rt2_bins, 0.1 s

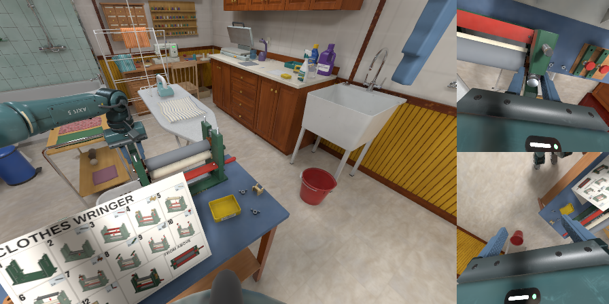R 325 -261 572, 0 0 -100, 0 100 0, 110. L 595 319 222, 0 0 -100, -53 85 0, 34. Base. Camera 115 -1 624, 79 -1 -62, -1 -100 0

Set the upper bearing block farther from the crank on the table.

0 128 128 128 128 128 128 0 128 128 128 128 128 127 224 128 128 128
